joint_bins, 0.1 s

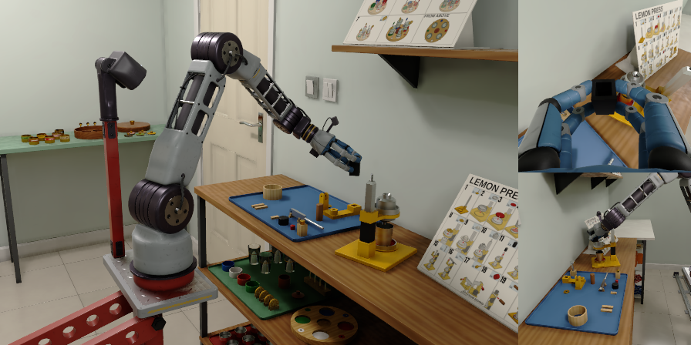R joints -19 23 107 -78 55 -154, 936 1 1063, 57 -65 -50, -73 -68 5, 25, tips 19 -21 146, 18 20 146, -18 20 146, -18 -21 146. Torso joints 346. Base. Camera -102 -1180 1449, 49 83 -26, 86 -50 1

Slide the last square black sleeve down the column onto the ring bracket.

134 124 128 132 134 127 21 128 128 128 128 128 128 128 128 128 128 128 128 128 128 128 128
